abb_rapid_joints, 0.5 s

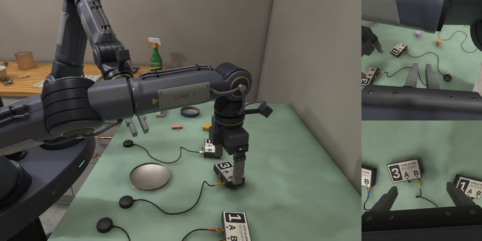R joints -13 72 35 30 -51 89 4, 658 -5 85, 6 3 -100, 44 -90 0, 104. L joints -28 17 7 117 -21 4 -6, 451 -67 197, 55 -61 -57, -78 -63 -8, 15. Torso joints 510. Camera 640 -515 467, -18 87 -46, 98 21 1
T_ROB_R: MoveAbsJ [-13.1,71.5,35.0,29.8,-50.7,89.4,4.0], vmax, fine, tool0;
T_ROB_R: g_MoveTo 104.4;
T_ROB_L: MoveAbsJ [-28.2,16.9,6.8,117.2,-21.1,4.4,-5.7], vmax, fine, tool0;
T_ROB_L: g_MoveTo 15.4;
Set_torso [510.1];

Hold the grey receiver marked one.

T_ROB_R: MoveAbsJ [-3.5,67.5,34.6,31.7,-50.8,92.1,10.0], vmax, fine, tool0;
T_ROB_L: MoveAbsJ [-2.7,29.7,35.4,114.0,-23.3,-5.2,-14.7], vmax, fine, tool0;
